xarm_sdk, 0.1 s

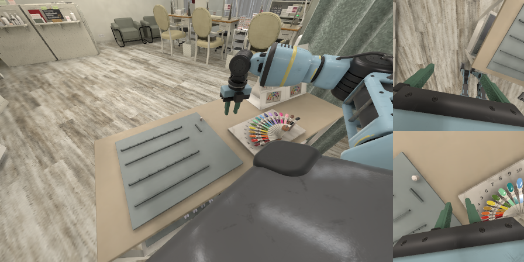R 478 -461 110, -2 -1 -100, -44 -90 1, 32. L 423 287 300, 0 0 -100, 0 -100 0, 110. Base. Head -37 47. Camera 198 -48 486, 54 -41 -73, -61 -79 0
right.set_servo_cartesian([478.3, -460.8, 109.8, 179.2, 0.7, -26.2])
right.set_gripper_position(248)
left.set_servo_cartesian([422.5, 287.3, 299.8, -180.0, 0.0, 0.0])
left.set_gripper_position(850)
base.move(0.0, 0.0, 0.0)
head.move(-37.4, 47.0)

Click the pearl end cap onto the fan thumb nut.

right.set_servo_cartesian([522.4, -432.8, 104.8, 179.2, 0.7, -19.2])
left.set_servo_cartesian([422.6, 287.3, 300.6, -180.0, -0.1, 0.0])
base.move(0.0, 0.2, 0.0)
